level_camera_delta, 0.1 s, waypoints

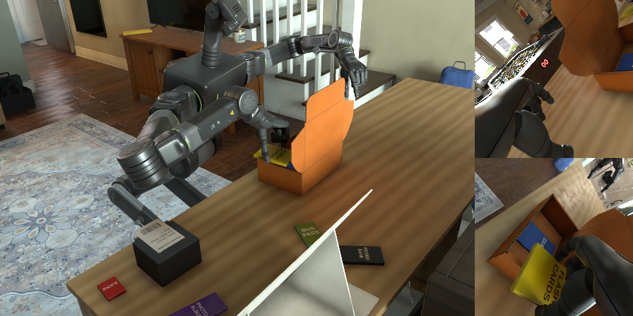R 76 601 1124, 20 97 -16, 62 0 78, 49, tips 13 1 124, 15 86 119, 6 45 63, -10 42 56, -22 42 51. L 370 557 1448, 6 94 -33, -16 34 93, 49, tips 15 -3 125, 15 -90 125, 6 -44 74, -10 -40 66, -22 -39 59. Base. Camera 728, -3 48 88, 100 6 0

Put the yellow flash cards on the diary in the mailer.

R558503564500495499485t501516500i501486499m500500500r499501500l501499501 L500500501500500500499t500500500i500500500m500500501r500500500l500500501 B500500500
